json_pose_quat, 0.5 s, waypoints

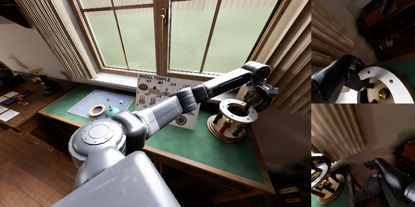R 628 -198 198, 1 80 -60, 100 -4 -4, 96, tips 15 -12 123, 21 106 124, 4 106 125, -13 107 122, -28 104 102. L 675 85 169, -6 4 -100, -78 63 7, 26, tips 15 -26 124, 24 -67 125, 7 -67 125, -10 -43 56, -22 -42 51. Base. Head 54 41. Camera 75 67 582, 40 61 -68, 80 -59 -5
{"right": {"position": [0.628, -0.198, 0.198], "rotation": [0.325, -0.651, -0.612, -0.310], "gripper": 0.096, "thumb": [0.015, -0.012, 0.123], "index": [0.021, 0.106, 0.124], "middle": [0.004, 0.106, 0.125], "ring": [-0.013, 0.107, 0.122], "little": [-0.028, 0.104, 0.102]}, "left": {"position": [0.675, 0.085, 0.169], "rotation": [0.018, 0.431, -0.902, -0.031], "gripper": 0.026, "thumb": [0.015, -0.026, 0.124], "index": [0.024, -0.067, 0.125], "middle": [0.007, -0.067, 0.125], "ring": [-0.010, -0.043, 0.056], "little": [-0.022, -0.042, 0.051]}, "base": [0.000, 0.000, 0.000], "head": [0.938, 0.714]}

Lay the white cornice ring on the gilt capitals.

{"right": {"rotation": [0.324, -0.651, -0.612, -0.310]}, "left": {"position": [0.674, 0.085, 0.151], "rotation": [0.018, 0.436, -0.899, -0.035], "gripper": 0.011, "thumb": [0.018, -0.050, 0.116], "index": [0.023, -0.057, 0.122], "middle": [0.006, -0.059, 0.122], "ring": [-0.010, -0.042, 0.056], "little": [-0.021, -0.042, 0.051]}}
